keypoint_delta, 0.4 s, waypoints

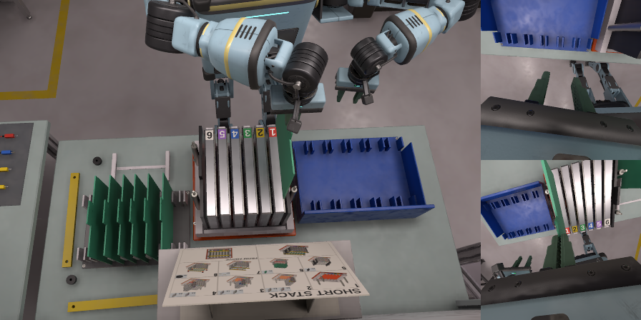R 127 809 422, 0 100 0, -100 0 -5, 3. L 337 1019 607, 0 100 0, -99 1 11, 39. Base. Camera 2119, 1 93 37, 100 -1 0

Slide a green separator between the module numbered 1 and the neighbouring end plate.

R514661500496499500505499501 L499500500 B500500500
